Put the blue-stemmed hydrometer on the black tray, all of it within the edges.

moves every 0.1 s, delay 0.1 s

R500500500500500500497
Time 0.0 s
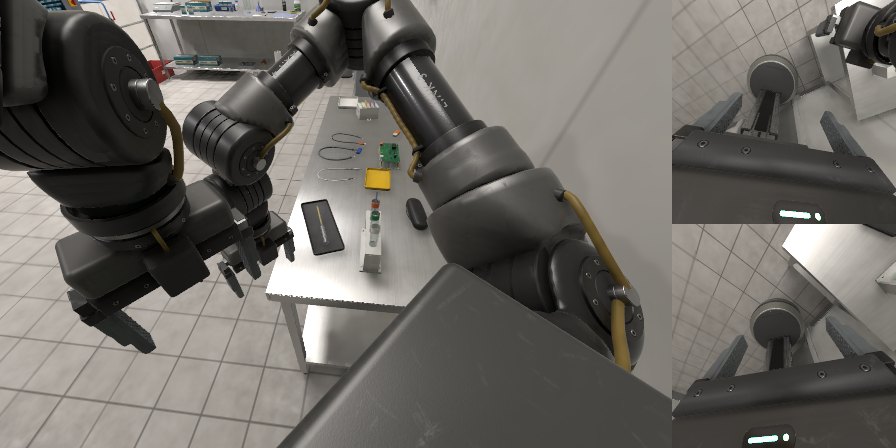C546 R461620324500600500572500569110e505518353 L461573283500600500572500569110e415487239

R502500502501501500500
R506501506502502501489
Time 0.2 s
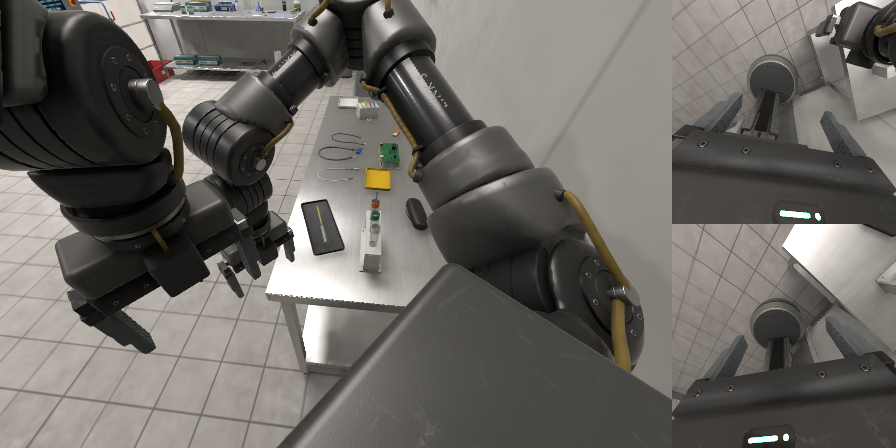C546 R461620324500600500572500569107e505518353 L461573283500600500572500569110e415487239

R513502515504505502500
R521503525507508502488
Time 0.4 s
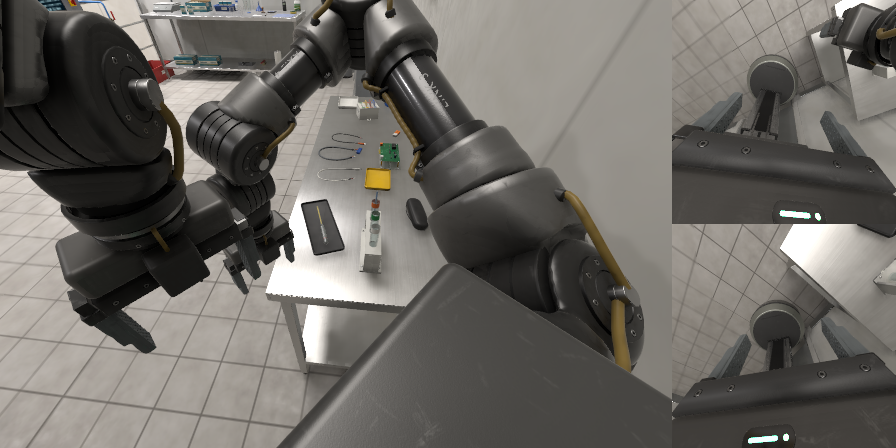C546 R463620325499600502573499568099e506518354 L461573283500600500572500569110e415487239

R528505534510511503500
R534506540512513504489e531508514
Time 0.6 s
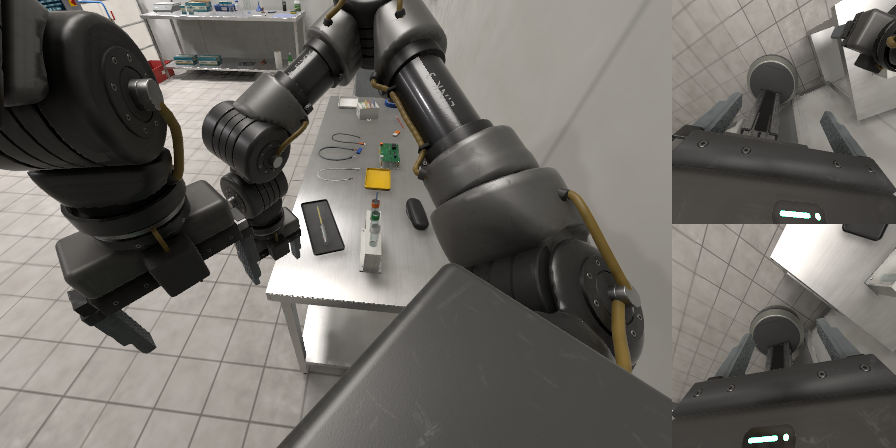C546 R469621333498600509579496562087e512518356 L461573283500600500572500569110e415487239

R537506543513515504500e535513516
R539506545514515504489e534513514
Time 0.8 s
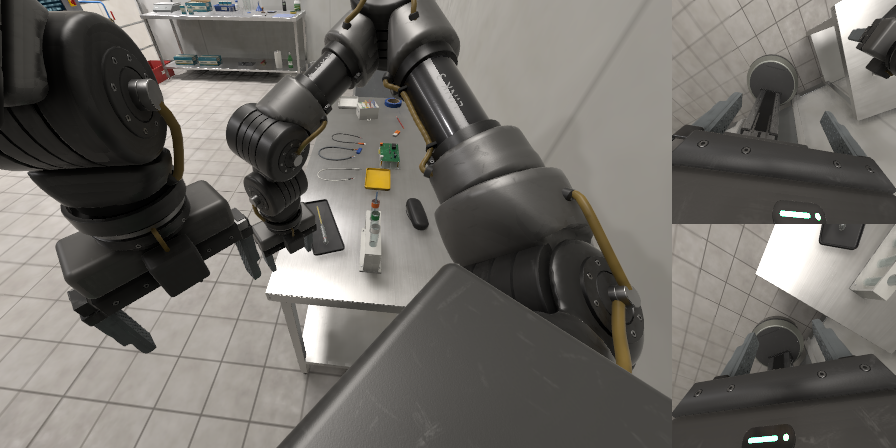C546 R474622339496599515583495556076e515519358 L461573283500600500572500569110e415487239

R538506545514515504500e533512512
R538506546514515504489e531510509
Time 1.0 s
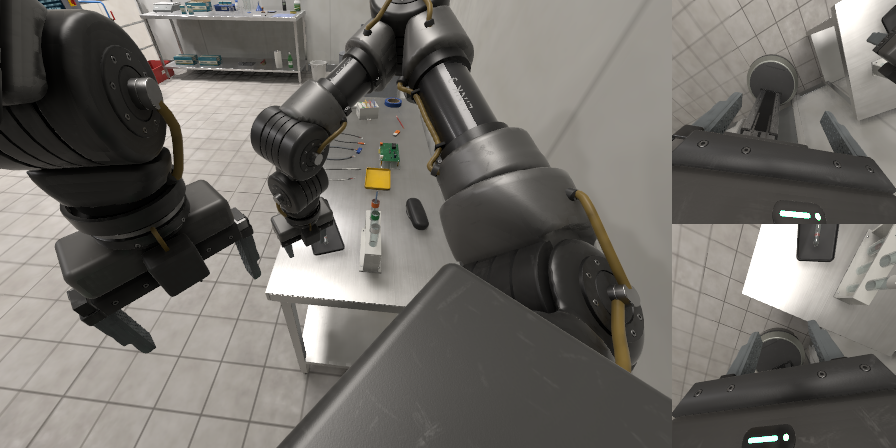C546 R481623347496597524588492546065e522522361 L461573283500600500572500569110e415487239

R539506545514515504500e532510508
R539505545514515504488
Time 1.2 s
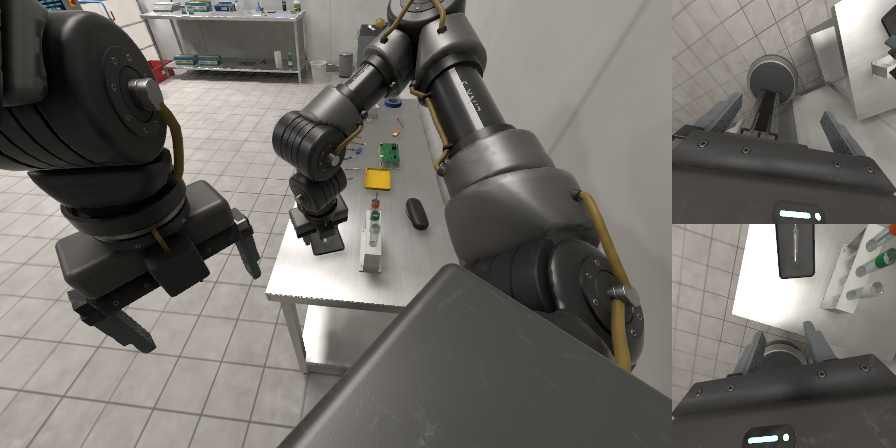C546 R491625358496593536594491534054e532525364 L461573283500600500572500569110e415487239

R539505545514515504500
R539505545513515504495
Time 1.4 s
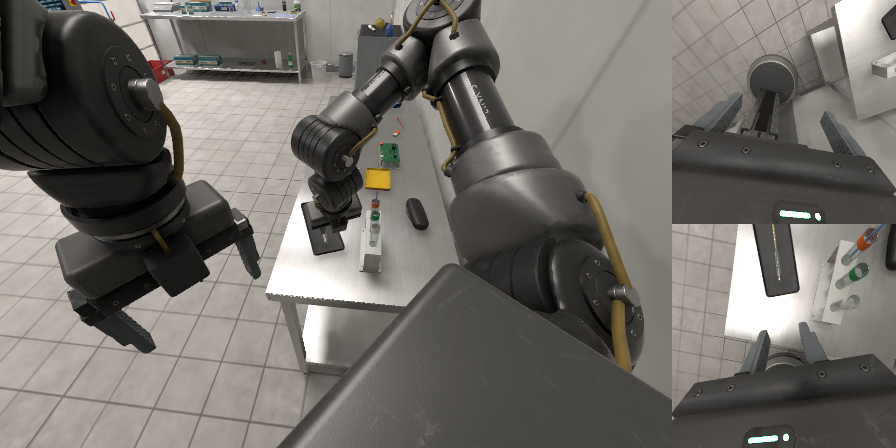C546 R498626367497590544597491524042e539528365 L461573283500600500572500569110e415487239

R540505545514515504500e532515504
R539504544514515504500e529514502
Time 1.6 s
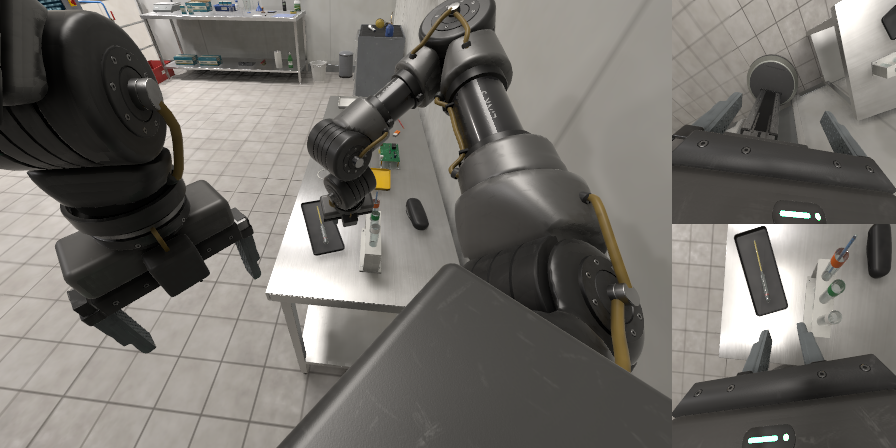C546 R506627376500586552599493513037e546531366 L461573283500600500572500569110e415487239

R539504543514515504500e528514501
R537504542513515504500
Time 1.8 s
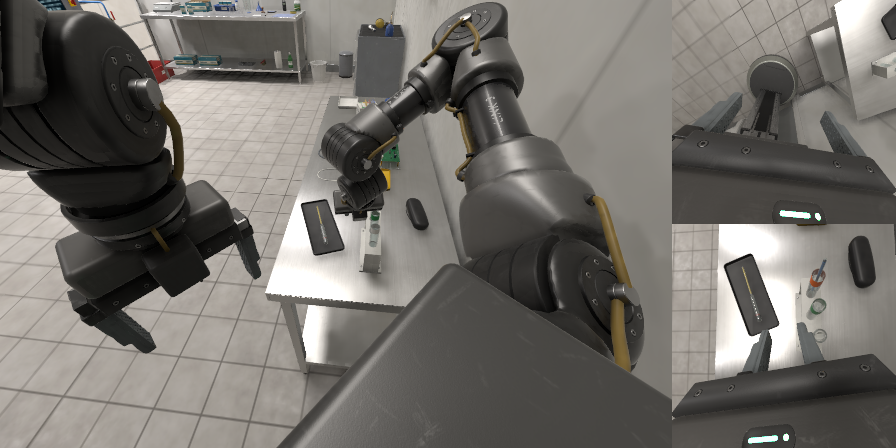C546 R513627384503581559600495502037e552534366 L461573283500600500572500569110e415487239

R534504538512513503500
R529503531510511502500
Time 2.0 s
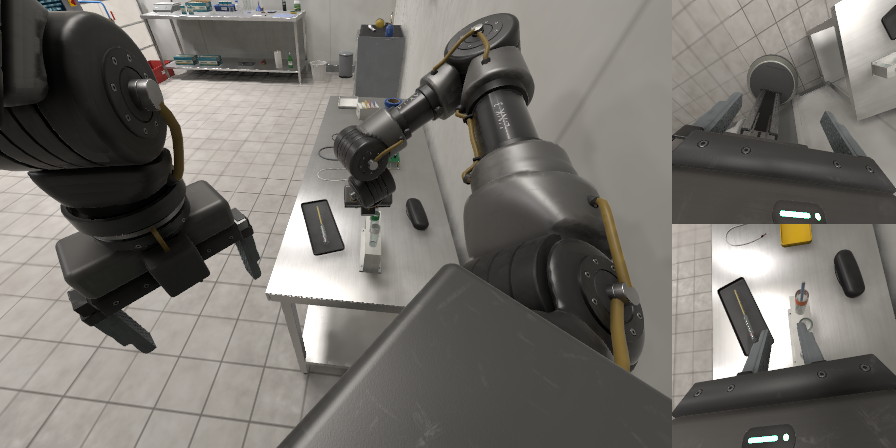C546 R520629392507576565600497493037e557537366 L461573283500600500572500569110e415487239

R521502523507508502500
R514501515505505501500
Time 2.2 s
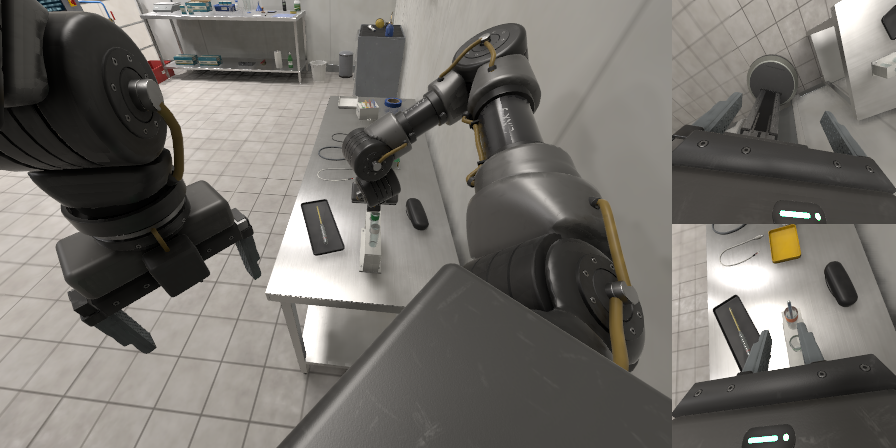C546 R525629396510573568599499487037e560539365 L461573283500600500572500569110e415487239

R507500508503503501500
R503500503
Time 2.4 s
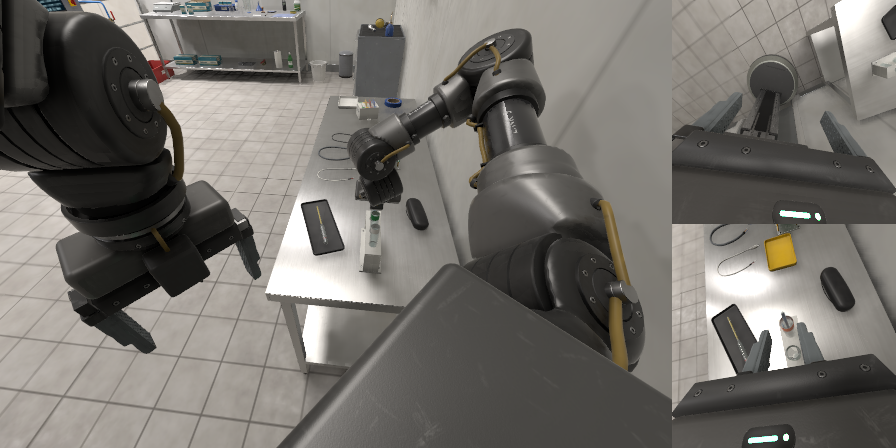C546 R526629398511571570599500485037e562540365 L461573283500600500572500569110e415487239

hold
hold
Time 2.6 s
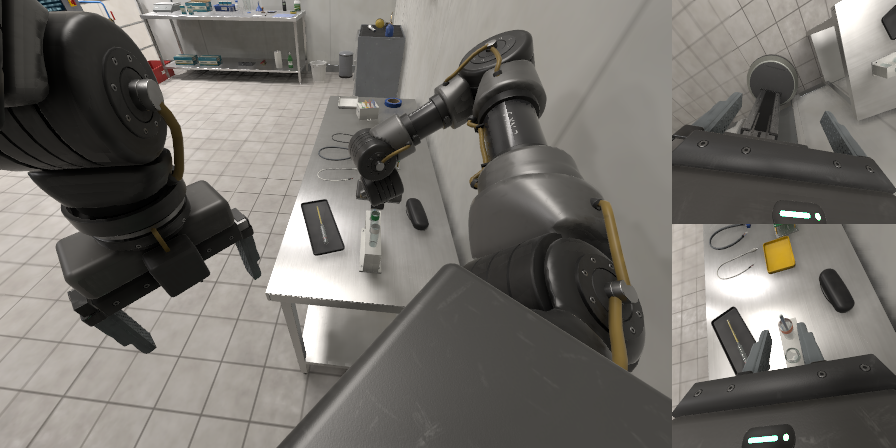C546 R527629399511571570599500484037e562540366 L461573283500600500572500569110e415487239

R501504504500499500496
R502508508
R503515514500499500496
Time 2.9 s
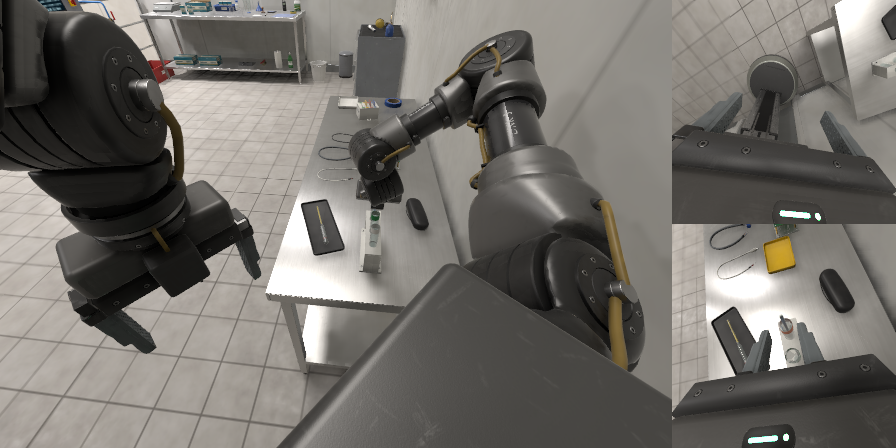C546 R527630399511571570599500484033e563541365 L461573283500600500572500569110e415487239

R504518518e515520499
R503516517500500500495e516521498
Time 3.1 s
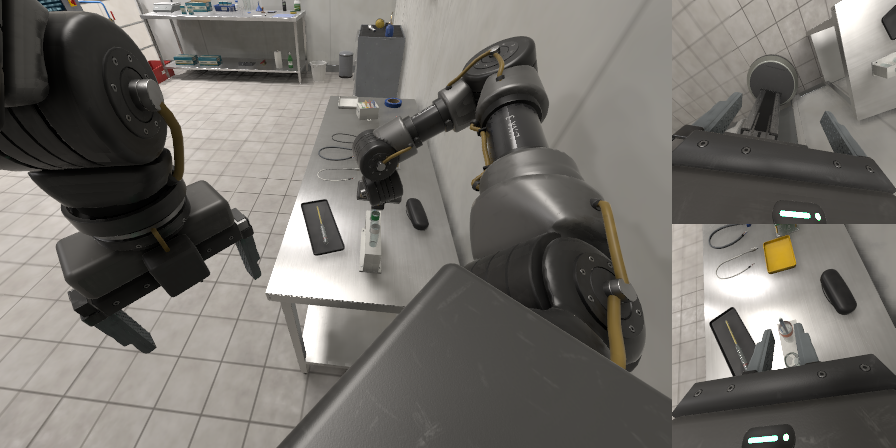C546 R528633403511571570599500485029e566545365 L461573283500600500572500569110e415487239

R503510512e513515498
R501504506e507508499
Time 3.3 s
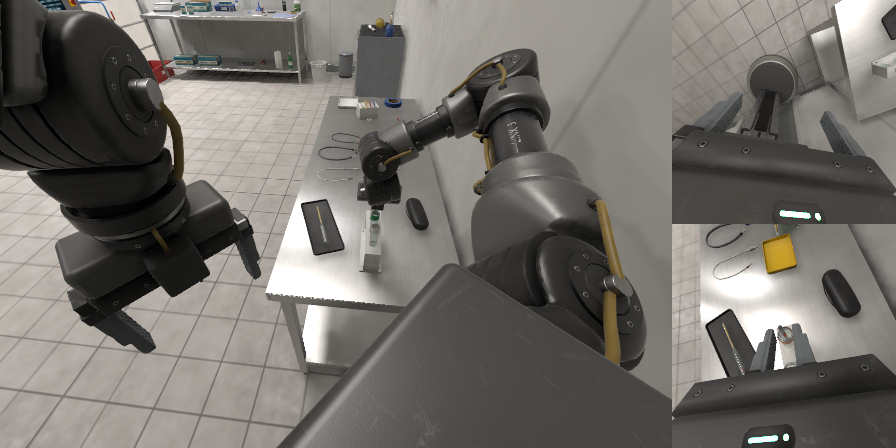C546 R528636406511571570599500485024e569548365 L461573283500600500572500569110e415487239

hold
hold
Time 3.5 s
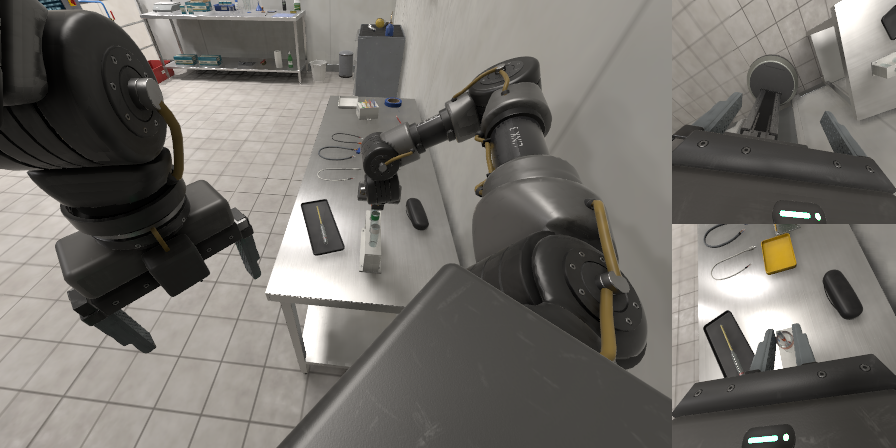C546 R528637407511571570599500485024e569549365 L461573283500600500572500569110e415487239

R499500499500500500496
hold
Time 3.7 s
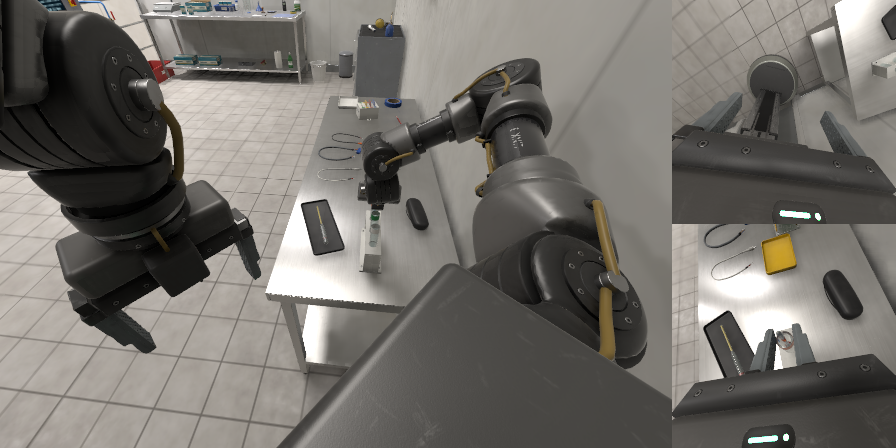C546 R528637407511571570599500485024e569549365 L461573283500600500572500569110e415487239

R500500500500500500496
hold
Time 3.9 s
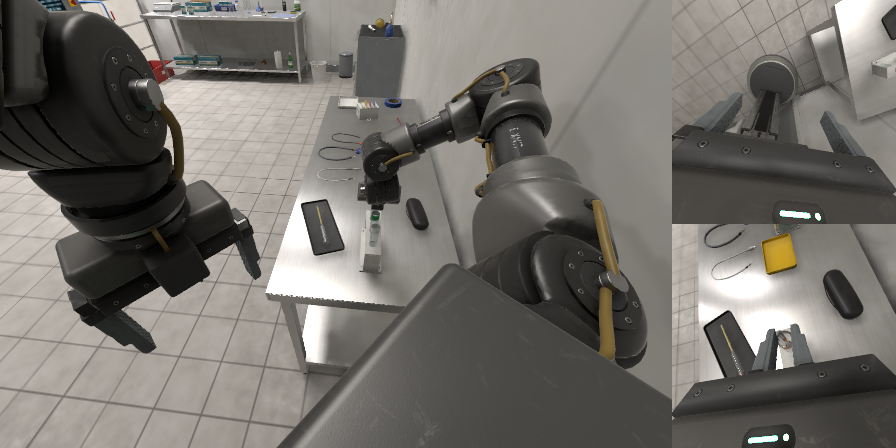C546 R528637407511571570599500485016e569549365 L461573283500600500572500569110e415487239

R500499500500500500496
hold
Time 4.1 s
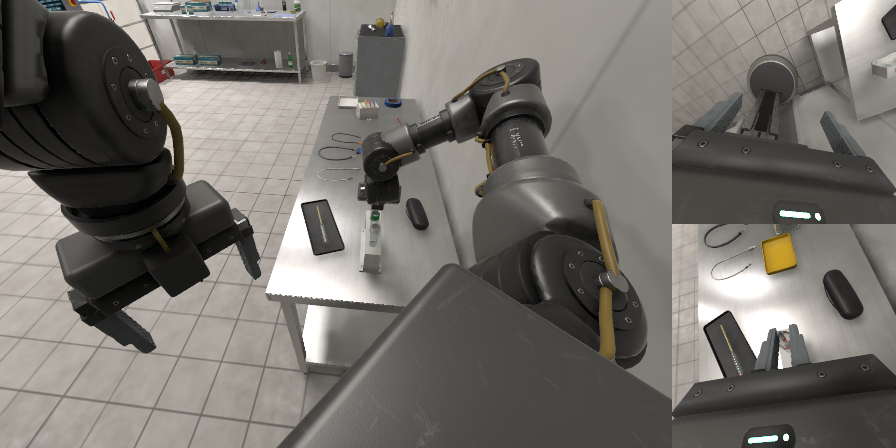C546 R528637407511571570599500485016e569549365 L461573283500600500572500569110e415487239

R500500500500500500497
hold
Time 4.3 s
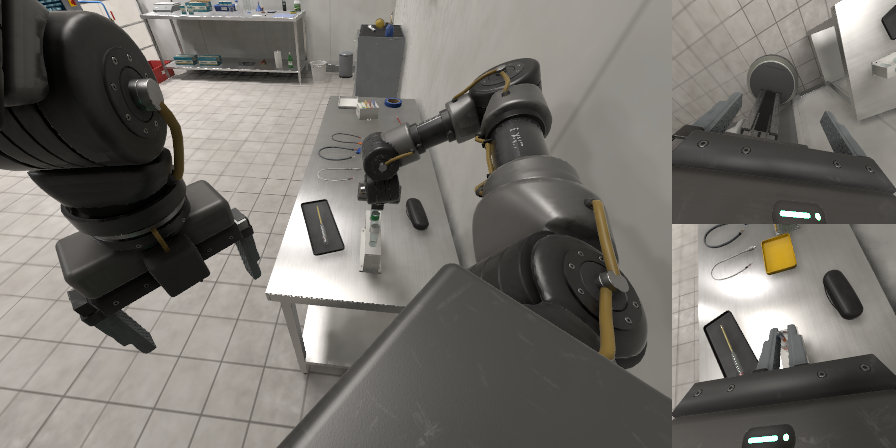C546 R528637407511571570599500485012e569549365 L461573283500600500572500569110e415487239

R500500499500500500497
hold
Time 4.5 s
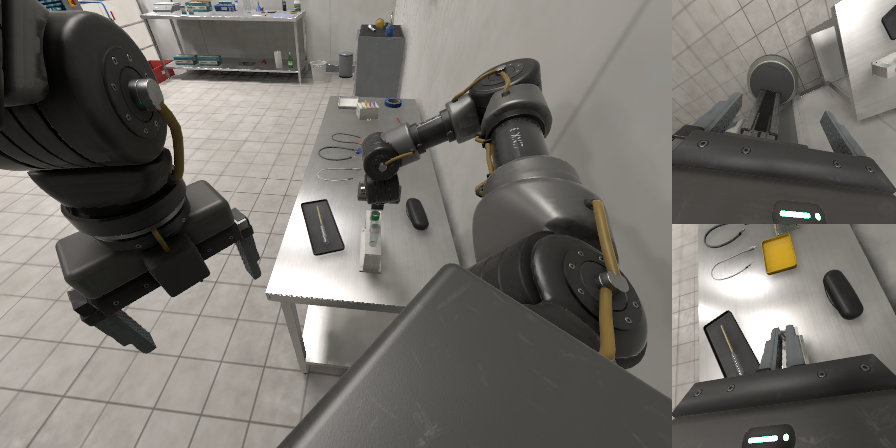C546 R528637407511571570599500485007e569549365 L461573283500600500572500569110e415487239

hold
hold
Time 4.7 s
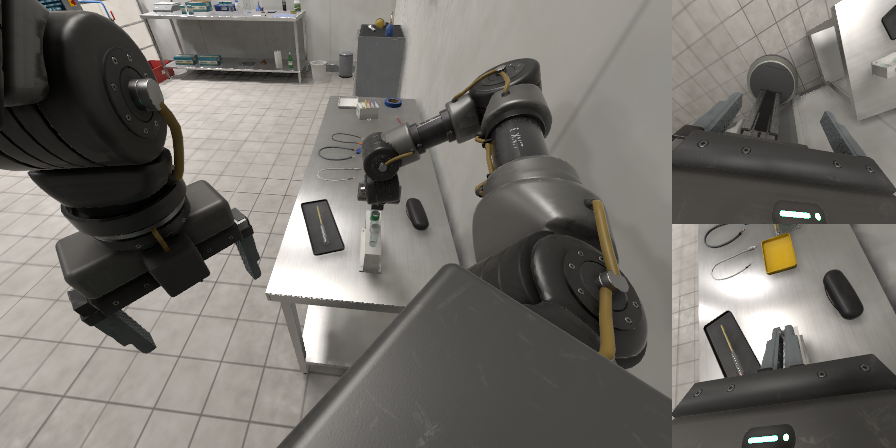C546 R528637407511571570599500485005e569549365 L461573283500600500572500569110e415487239

hold
R500500500500500500505
R500500499
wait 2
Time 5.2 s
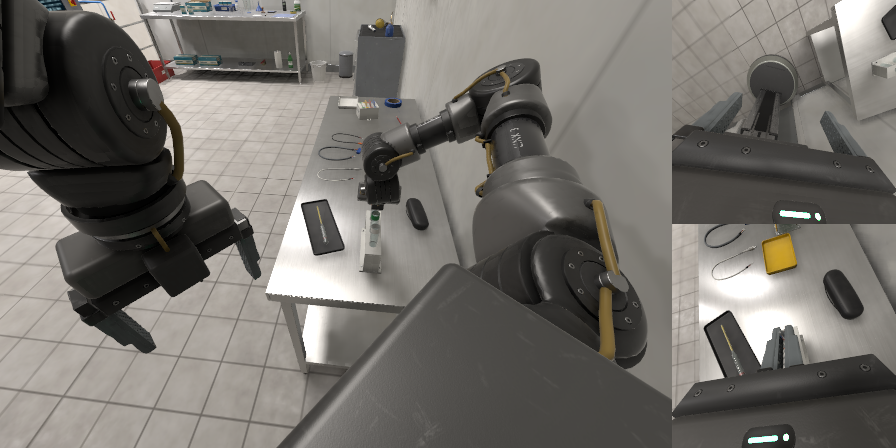C546 R528637407511571570599500485005e569549365 L461573283500600500572500569110e415487239

hold
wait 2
R500496499
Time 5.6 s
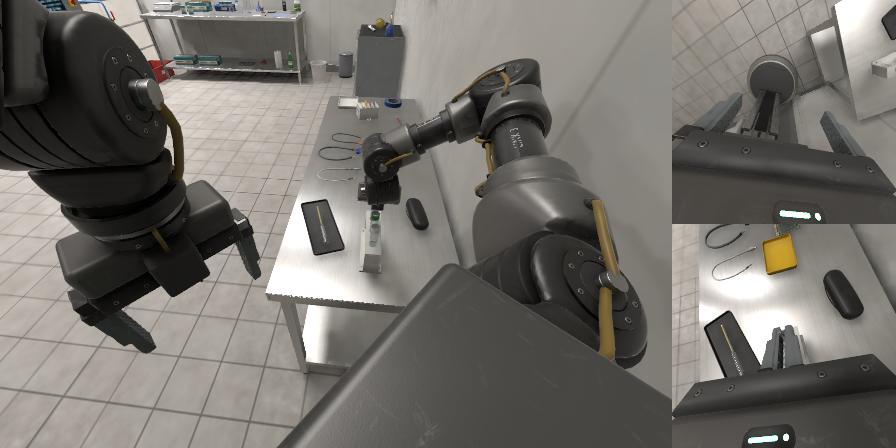C546 R528637407511571570599500485005e569549365 L461573283500600500572500569110e415487239

R500492499e504501499
R500484499e507497497
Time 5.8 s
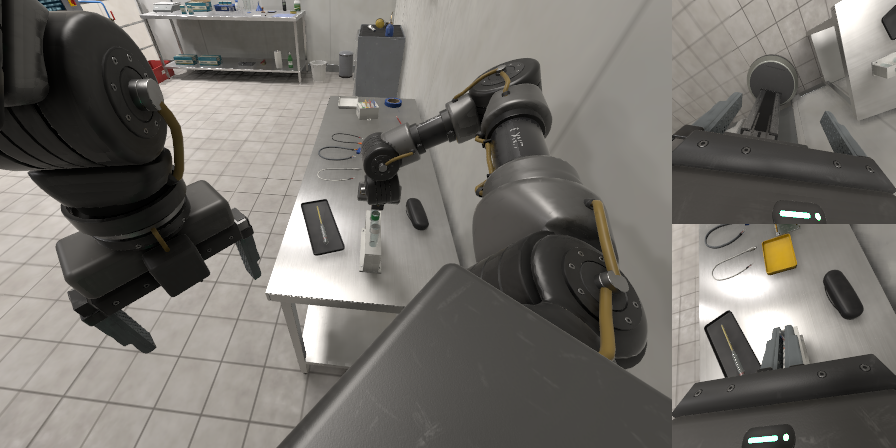C546 R528636406510571570599500485005e570549364 L461573283500600500572500569110e415487239

R501477499
R500467500
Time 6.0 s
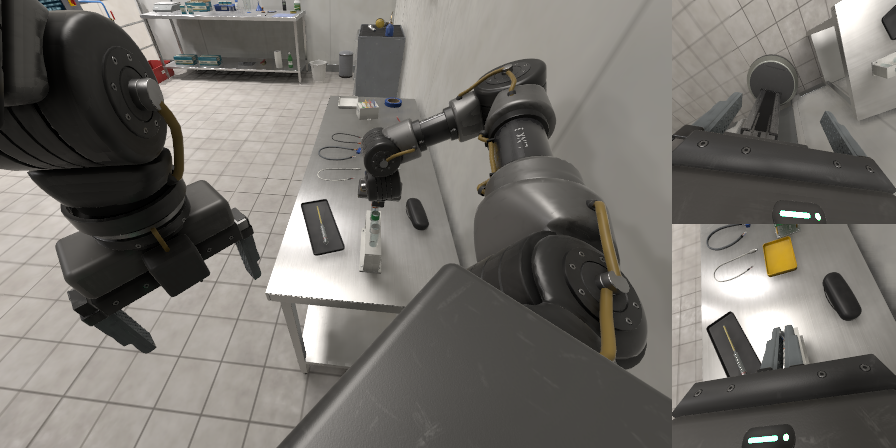C546 R528633406510571570599500485005e571549364 L461573283500600500572500569110e415487239

R500459500
R500452500e505477494
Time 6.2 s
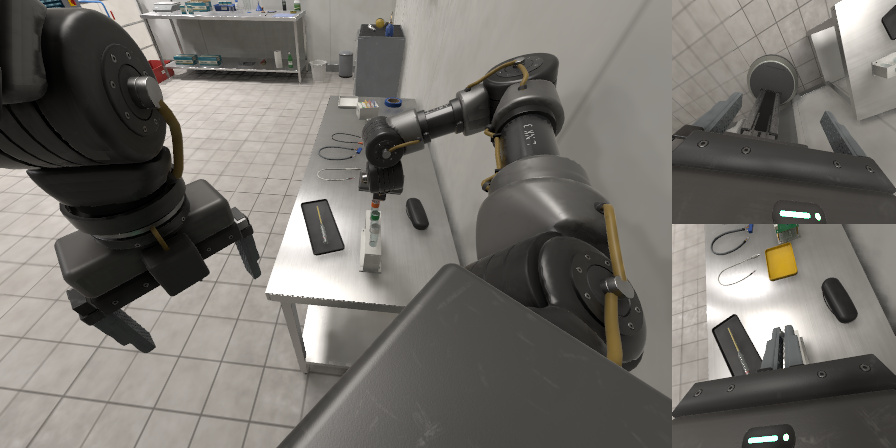C546 R528626406510571570599500485005e573546363 L461573283500600500572500569110e415487239

R500449500e503466492
R500449500e500458490
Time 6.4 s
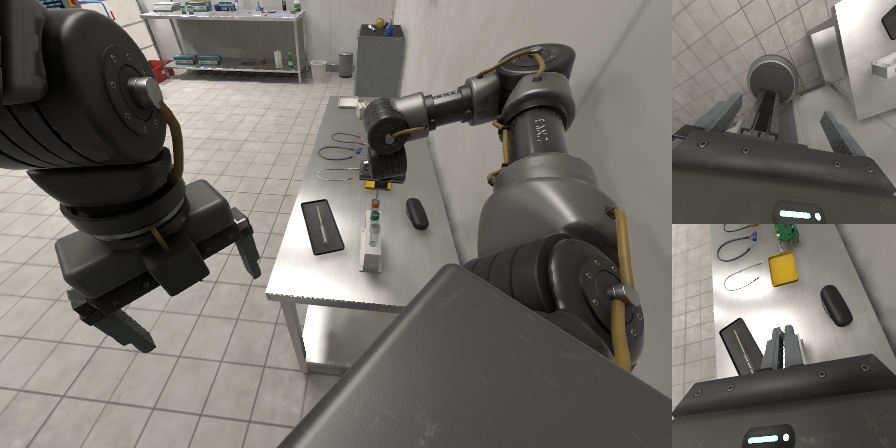C546 R528617406510571570599501485005e574543362 L461573283500600500572500569110e415487239

R500451500e500457487
R500458500e501463487
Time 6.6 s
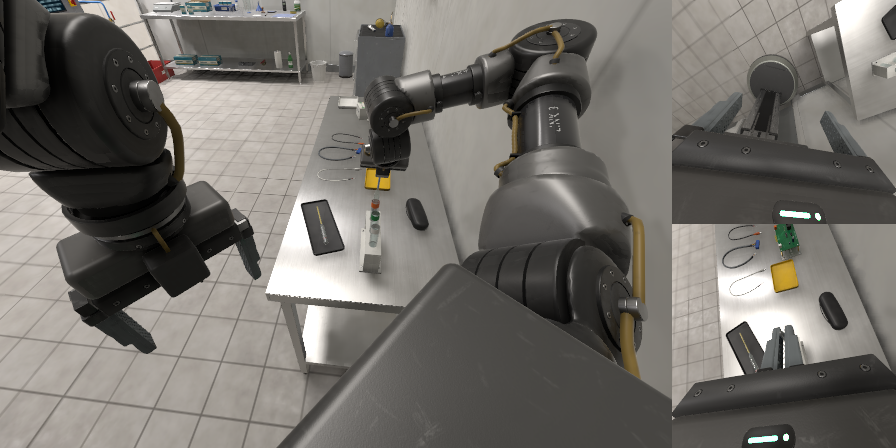C546 R528607406510571570599501485005e575535360 L461574283500600500572500569110e415487239

R500466500e501473489
R499477501e500484494
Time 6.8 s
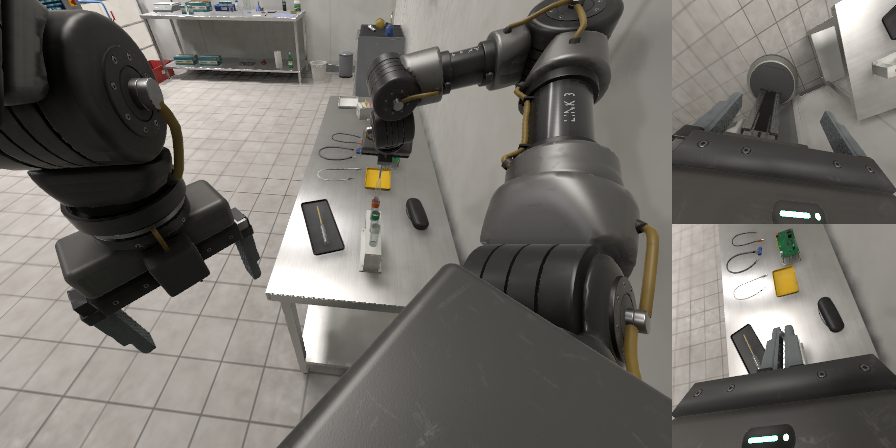C546 R528599407510571570599500485005e576528358 L461573283500600500572500569110e415487239

R499486502500500500500e501491496
R499493502
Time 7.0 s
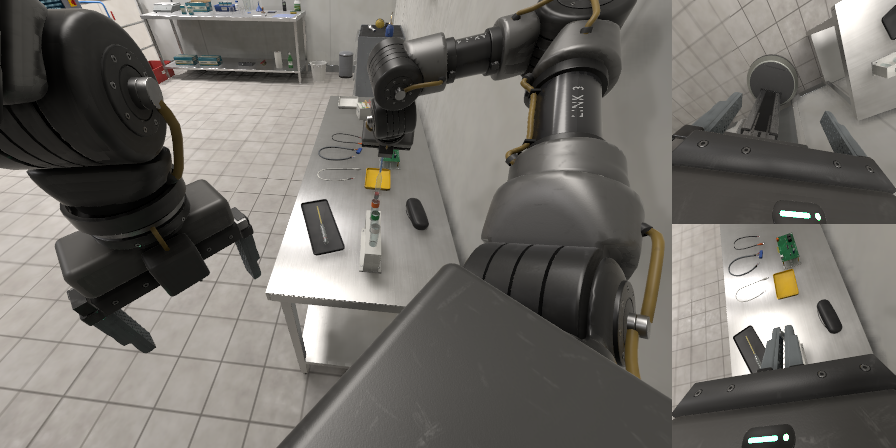C546 R528595407511571570599500485005e576524356 L461573283500600500572500569110e415487239

R499498501
hold
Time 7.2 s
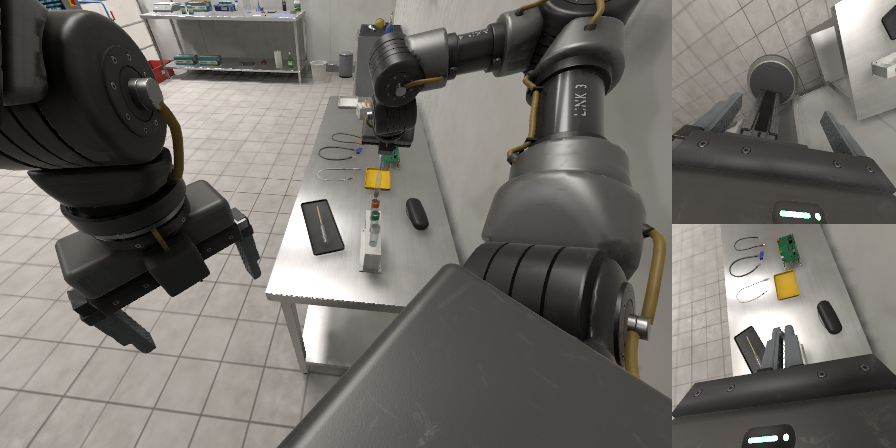C546 R528594407510571570599500485005e576523355 L461573283500600500572500569110e415487239

hold
hold
hold
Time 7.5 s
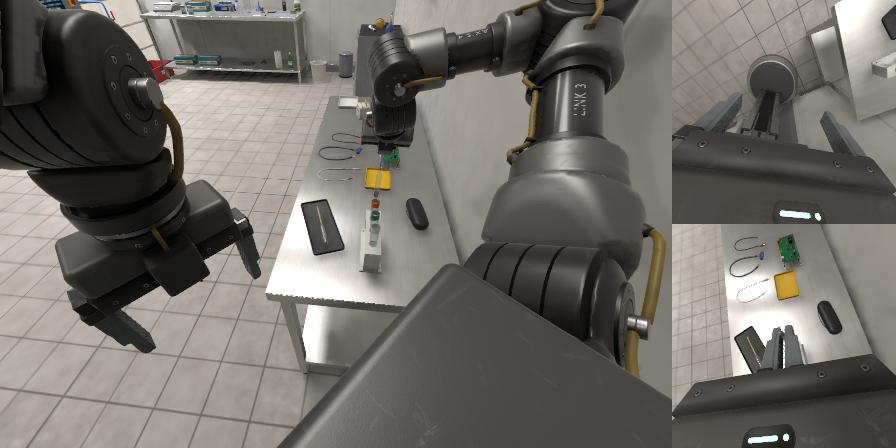C546 R528594407510571570599500485005e576523355 L461573283500600500572500569110e415487239

R499500499500501501500
R498500498500503503500
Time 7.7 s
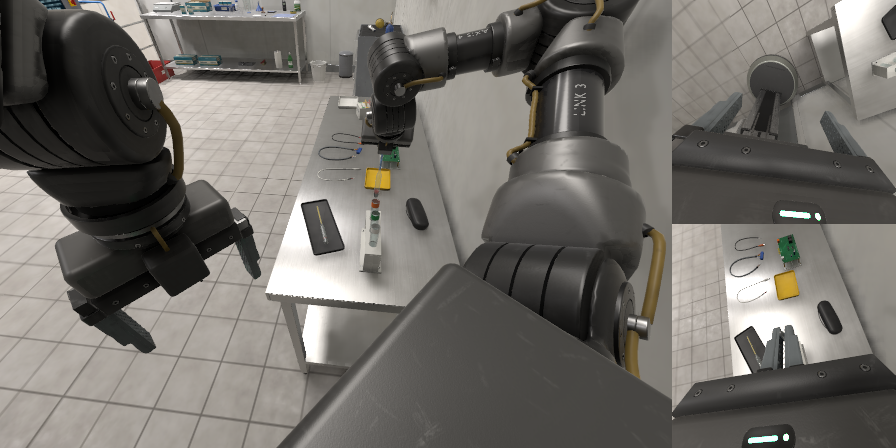C546 R528594407510571570599501485005e575523355 L461573283500600500572500569110e415487239

R496499497500507506500
R493500497500510509500
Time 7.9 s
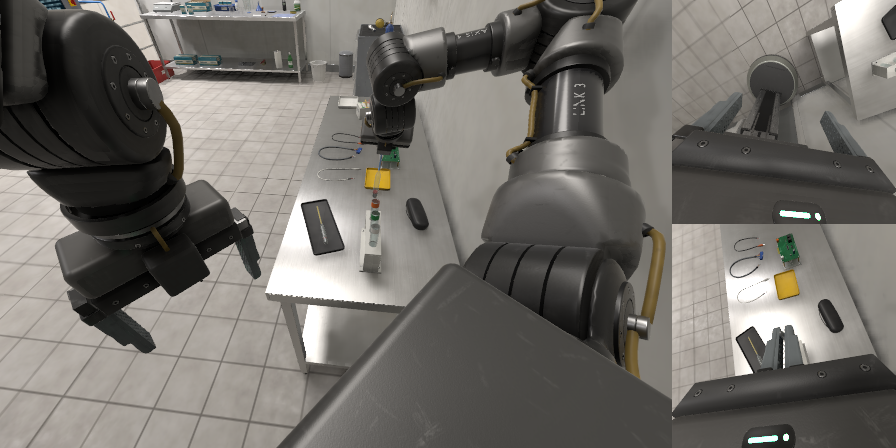C546 R527594407510571570598503482005e575523355 L461573283500600500572500569110e415487239

R490502498499513512500
R489504498499514514500
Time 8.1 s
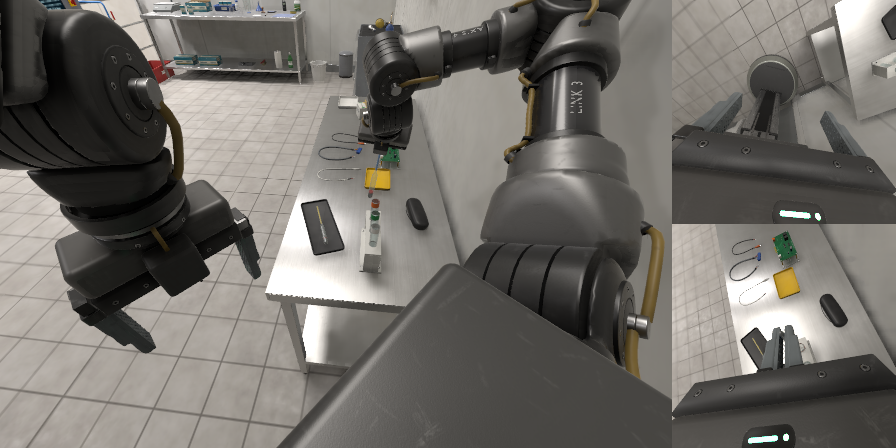C546 R526594406511572569596509475005e573522356 L461573283500600500572500569110e415487239

R488506498499515515500
R488508498500515515500
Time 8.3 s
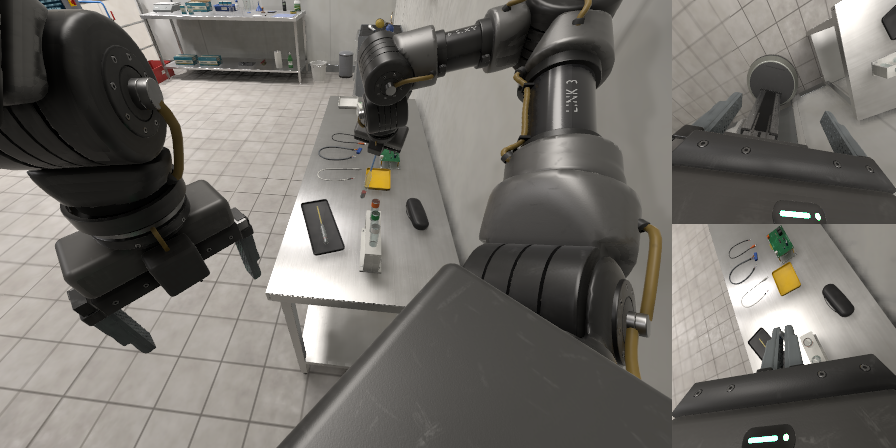C546 R523595406510574567591521463005e571521357 L461573283500600500572500569110e415487239

R487510498499515515500
R487511498499515515500
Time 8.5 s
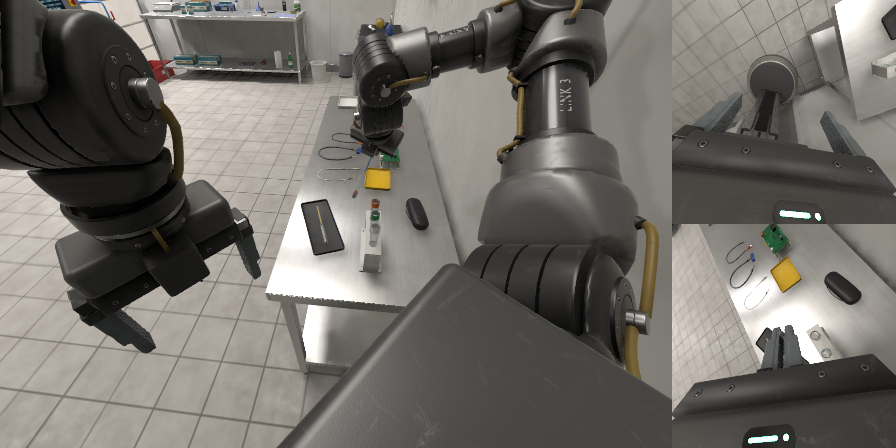C546 R521597406510575566586527456005e569521357 L461573283500600500572500569110e415487239

R487513498499515515500
R488516497500515515500e489503505
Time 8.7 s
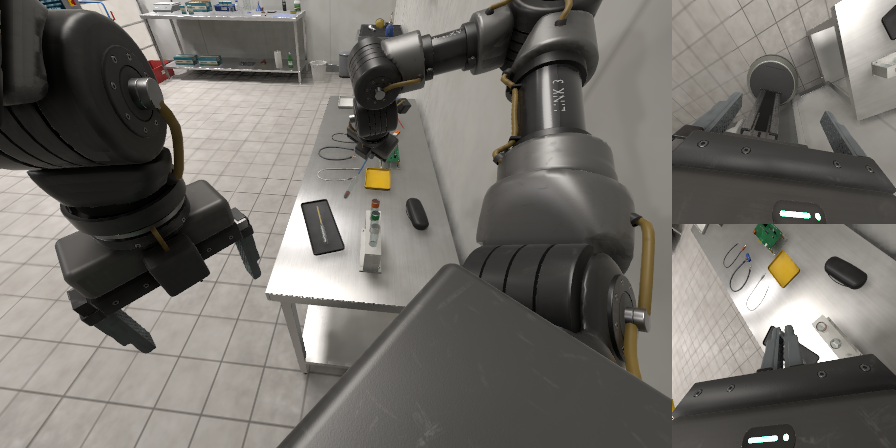C546 R518600405509576564575537446005e566522359 L461573283500600500572500569110e415487239

R488518497500515515500e489504505
R488519498499515515500e490505505
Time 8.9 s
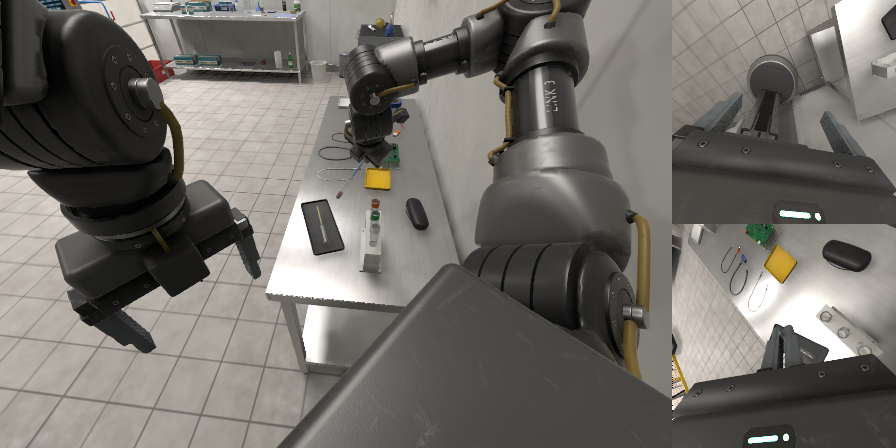C546 R516603405508577563565544438005e564523360 L461573283500600500572500569110e415487239

R488521498499515515500
R487523498499515515500
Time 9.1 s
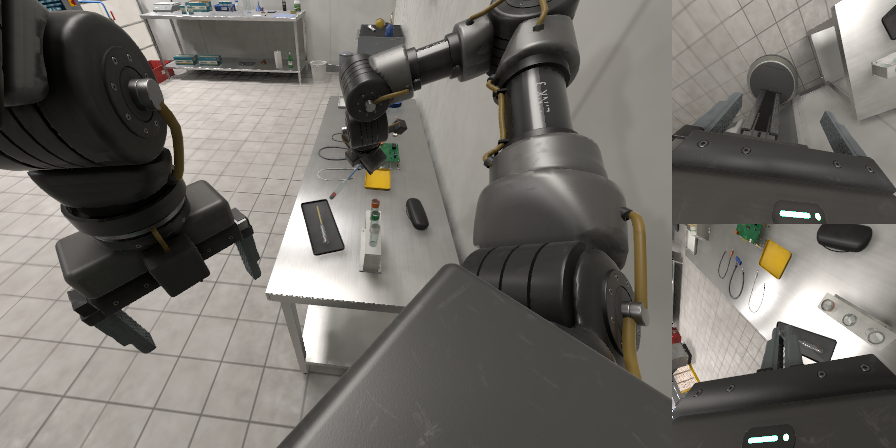C546 R514607404506578562554550432005e562524361 L461573283500600500572500569110e415487239

R487524498499515515500
R487524498499515515500e495522509
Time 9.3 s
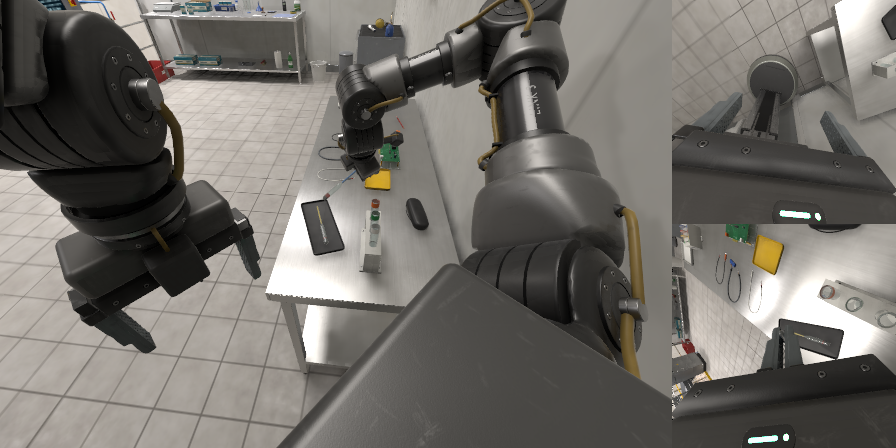C546 R511612404505579561541554427005e560527362 L461573283500600500572500569110e415487239

R487525498500515516500
R488525498500515515500
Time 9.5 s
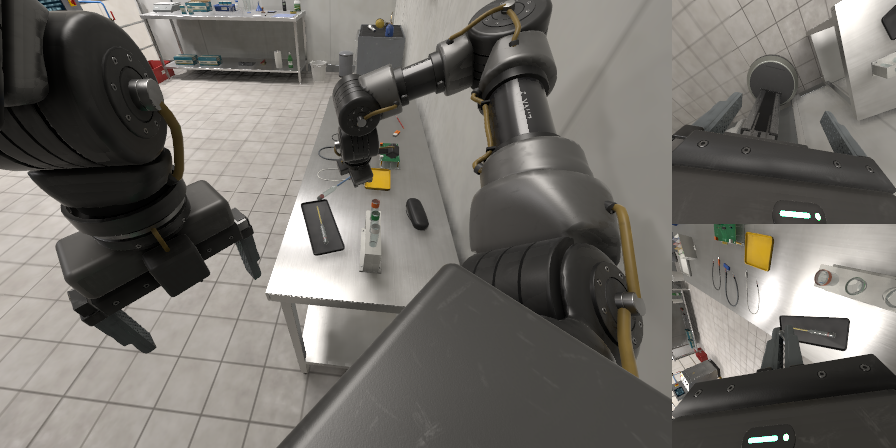C546 R509617404503580560527557423005e559532364 L461573283500600500572500569110e415487239

R488525498499515515500e494523507
R487524498499515515500e497523506
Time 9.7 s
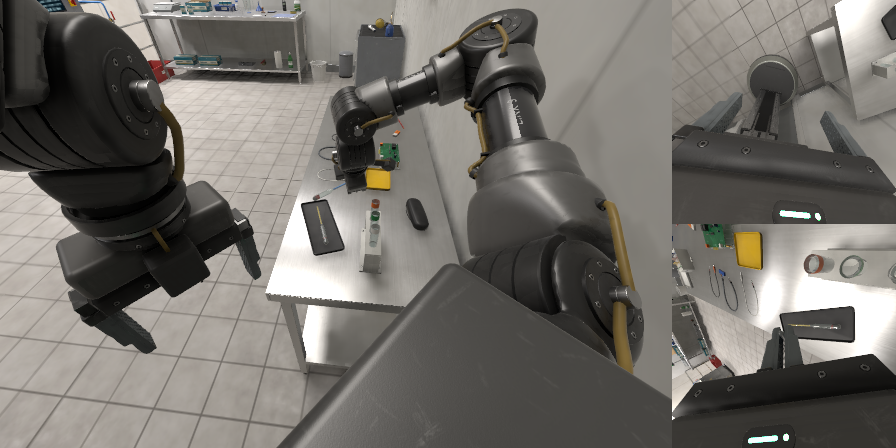C546 R506622403501580560514559420005e557535365 L461573283500600500572500569110e415487239

R488525498499515515500e495523506
R487524498500515515500e496522505
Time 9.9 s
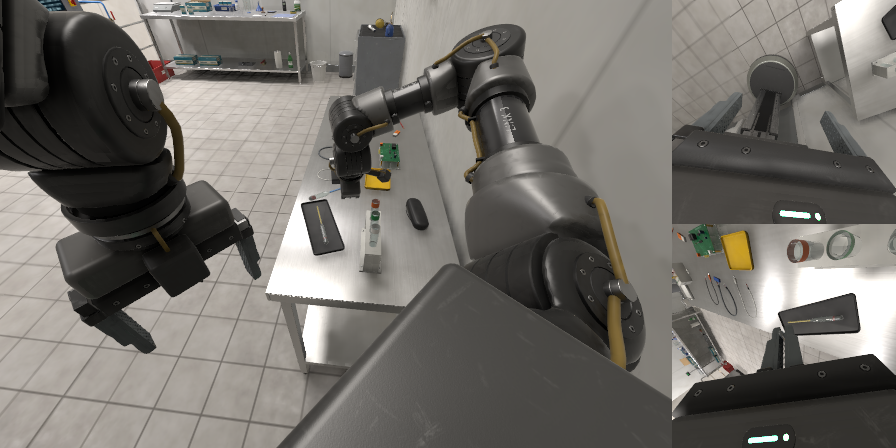C546 R504627403499581559499559419005e556540367 L461573283500600500572500569110e415487239

R487524498500515515500e496525505
R487524498499515516500
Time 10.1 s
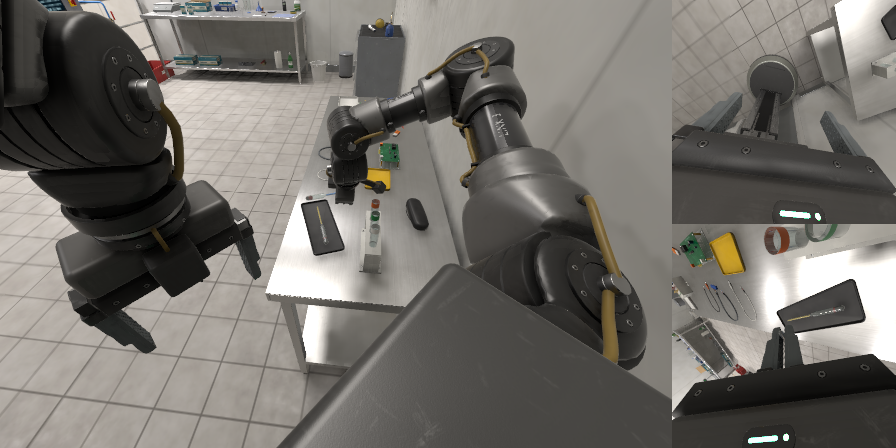C546 R501632403497580559485558420005e555545368 L461573283500600500572500569110e415487239

R488524499499515516500
R488525498499515515500e495521503
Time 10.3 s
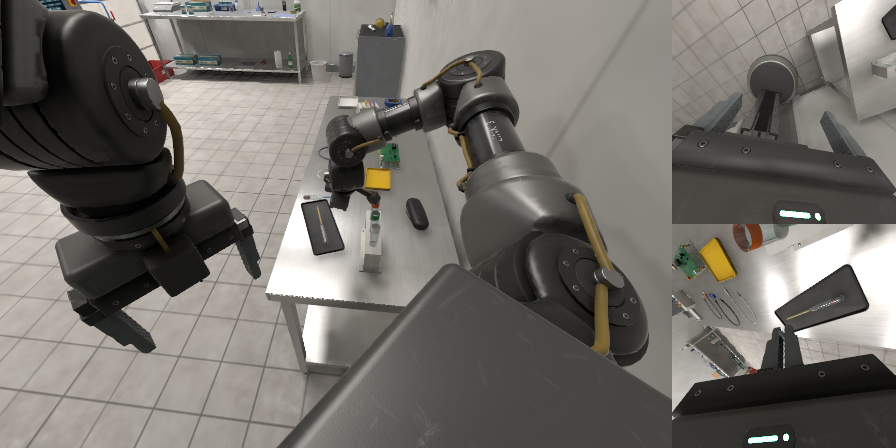C546 R499636403495581559471555422005e555548368 L461573283500600500572500569110e415487239

R487525498500515515500e495525503
R487524498500515515500e495523502
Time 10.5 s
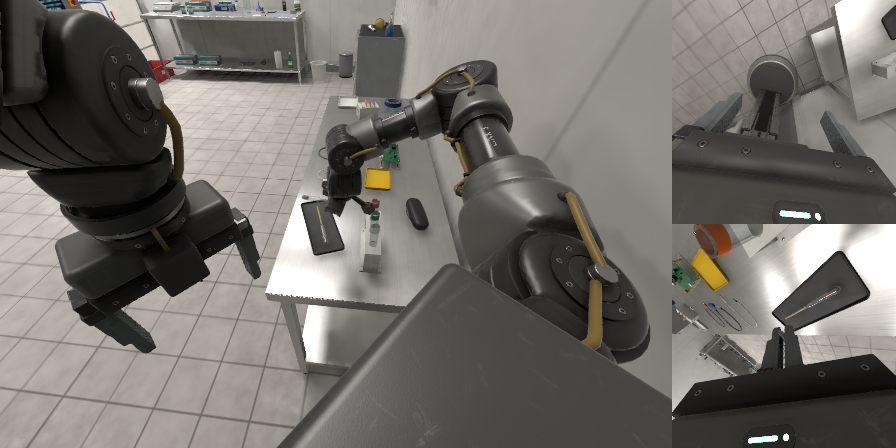C546 R497640403494580559461553425005e554550369 L461573283500600500572500569110e415487239

R487524498500515515500e493520501
R487524498499515515500
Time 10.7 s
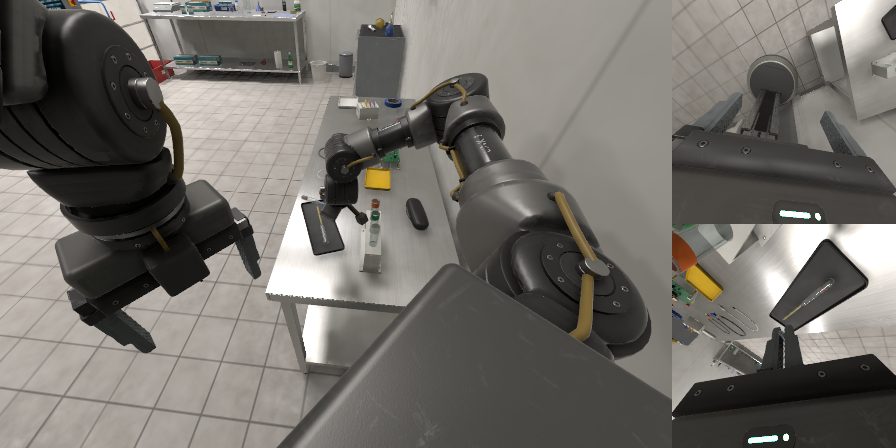C546 R494646402492579560445547431005e552557369 L461573283500600500572500569110e415487239

R487524498499515516500
R487523499499515516500
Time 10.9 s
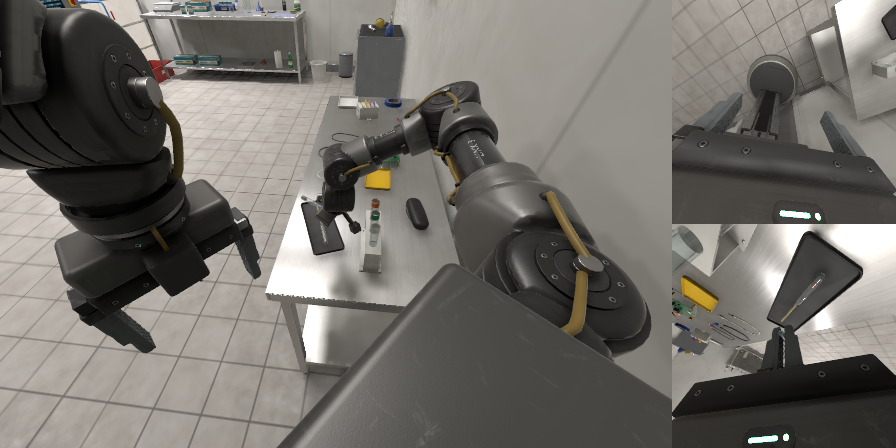C546 R492651402490579561434540437005e550560369 L461573283500600500572500569110e415487239

R487524498500515515500
R488525498500515515500
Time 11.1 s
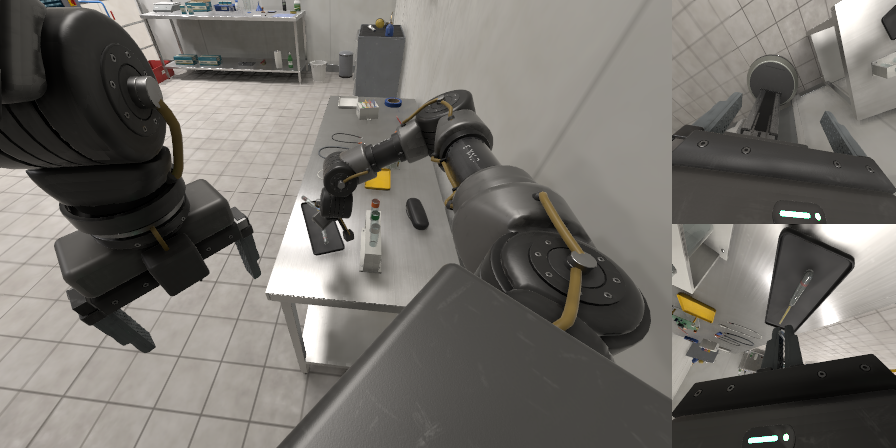C546 R489655402488578561424532444005e549564369 L461573283500600500572500569110e415487239

R487524499500515515500
R488523499499515515500
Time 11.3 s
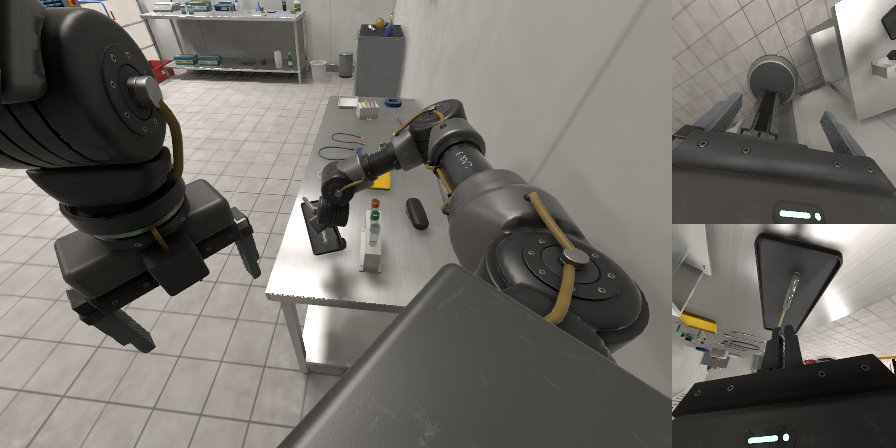C546 R487660402487577563415524452005e547569369 L461573283500600500572500569110e415487239

R488523498499514515500
R489522498499514514500
